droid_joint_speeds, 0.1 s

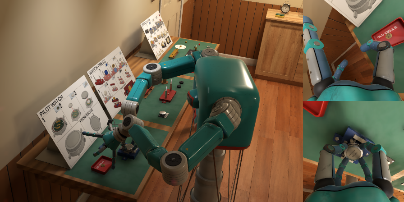R joints 84 3 -79 63 82 -82 -162, 430 85 45, 0 -1 -100, -53 -85 1, 43, tips 0 -28 124, 28 0 123, 0 28 123, -28 0 123. L joints 51 61 -52 116 -143 72 -41, 553 272 142, 70 -1 -71, -21 -96 -20, 45, tips 0 29 111, 96 0 109, 0 -29 111, -96 0 108. Torso joints 482. Base. Camera 331 1489 1108, 0 -87 -50, -100 -3 5

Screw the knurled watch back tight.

[-0.02, 0.00, 0.02, -0.01, -0.01, -0.02, 0.34, 0.80, 0.000, 0.000, 0.000, 0.013, 0.000, 0.000, 0.000, 0.000, 0.000, 0.000, 0.000, 0.000, 0.00, 0.00, 0.00, 0.00, 0.00, 0.00, 0.00, 0.64, 0.000, 0.000, 0.000, 0.000, 0.000, 0.000, 0.000, 0.000, 0.000, 0.000, 0.000, 0.000, 0.000, 0.000, 0.000, 0.00]
